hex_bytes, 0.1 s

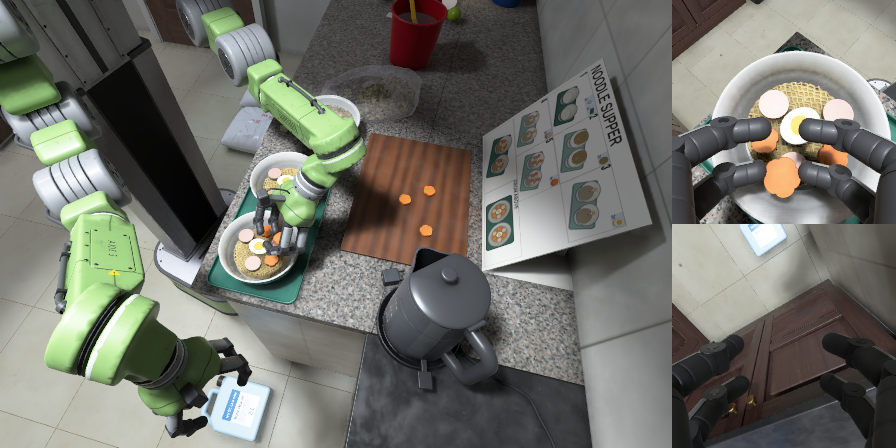R -179 573 47, 12 99 -12, 68 0 73, 59, tips 18 -38 147, 18 37 147, -18 37 147, -18 -37 147. L -128 603 322, -54 79 -28, -45 0 89, 18, tips 18 17 131, 18 -17 131, -18 -20 132, -18 19 132. Base. Camera 1488, 1 86 52, 100 -1 0

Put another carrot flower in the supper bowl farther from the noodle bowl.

80080080080080080086D8008008008008008008008008008008008008CA8468B87BE81185ADC78008008008008008008008137FB8007F27EF800800800
